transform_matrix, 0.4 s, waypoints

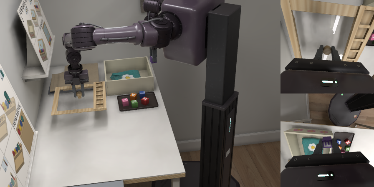R 311 -78 184, 0 1 -100, -78 62 0, 29. L 487 318 118, 0 0 -100, -75 -66 0, 27. Base. Camera -719 1446 1096, 51 -69 -52, -82 -57 -5
right matrix: -0.621 -0.784 -0.002 0.311 -0.784 0.621 0.006 -0.078 -0.003 0.005 -1.000 0.184; gripper: 0.029
left matrix: 0.658 -0.753 0.004 0.487 -0.753 -0.658 -0.001 0.318 0.003 -0.002 -1.000 0.118; gripper: 0.027
base: 0.000 0.000 0.000

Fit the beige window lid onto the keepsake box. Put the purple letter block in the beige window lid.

right matrix: -0.512 -0.859 -0.005 0.335 -0.859 0.512 0.000 -0.122 0.002 0.004 -1.000 0.186; gripper: 0.001
left matrix: 0.658 -0.753 0.003 0.486 -0.753 -0.658 -0.002 0.315 0.003 -0.001 -1.000 0.140; gripper: 0.000
